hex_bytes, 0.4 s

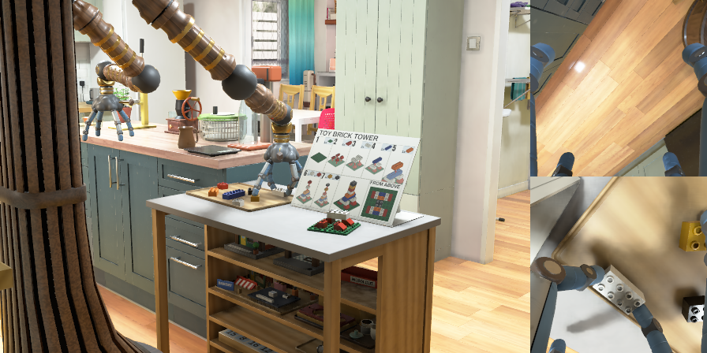R 60 495 2321, 0 100 0, -64 0 77, 57, tips 0 -37 178, 127 0 172, 0 39 178, -128 0 171. L -685 342 2753, 0 100 0, 64 0 -77, 195, tips 0 110 179, 110 0 179, 0 -110 179, -110 0 179. Base. Camera 529, 0 19 98, 100 0 0

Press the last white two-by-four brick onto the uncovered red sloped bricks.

9CF68E5737FF80374DC888008008007B080082380080080083480081F800800800800800800000800800800800800800800800800800800800800800800
